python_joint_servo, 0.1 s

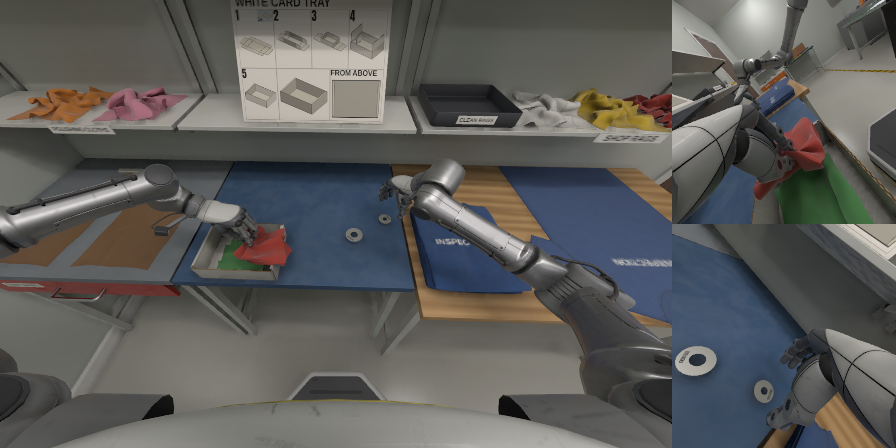R joints 34 44 -40 114 36 -69 34, 651 -182 98, 6 3 -100, 90 42 7, 75, tips 11 6 134, 25 96 135, 7 97 135, -11 96 132. L joints 42 75 -53 108 131 -52 -74, 515 258 96, -1 -30 -95, 4 95 -31, 0, tips 18 -44 133, 29 -56 136, 5 -56 136, -11 -52 132. Torso joints 716. Base. Head 0 50. Camera 132 1 630, 64 0 -77, 0 -100 0
right.servo_j([0.593, 0.772, -0.697, 1.991, 0.623, -1.208, 0.585])
right.gripper.move(0.075)
right.move_thumb(0.011, 0.006, 0.134)
right.move_index(0.025, 0.096, 0.135)
right.move_middle(0.007, 0.097, 0.135)
right.move_ring(-0.011, 0.096, 0.132)
left.servo_j([0.739, 1.303, -0.930, 1.893, 2.289, -0.915, -1.284])
left.gripper.move(0.000)
left.move_thumb(0.018, -0.044, 0.133)
left.move_index(0.029, -0.056, 0.136)
left.move_middle(0.005, -0.056, 0.136)
left.move_ring(-0.011, -0.052, 0.132)
torso.move(0.716)
base.move(0.000, 0.000, 0.000)
head.move(0.001, 0.873)

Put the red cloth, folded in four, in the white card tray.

right.move_thumb(0.012, 0.006, 0.134)
right.move_index(0.025, 0.097, 0.135)
left.servo_j([0.739, 1.315, -0.948, 1.882, 2.264, -0.923, -1.293])
left.move_thumb(0.020, -0.072, 0.120)
left.move_index(0.021, -0.038, 0.127)
left.move_middle(0.006, -0.045, 0.130)
head.move(0.002, 0.873)
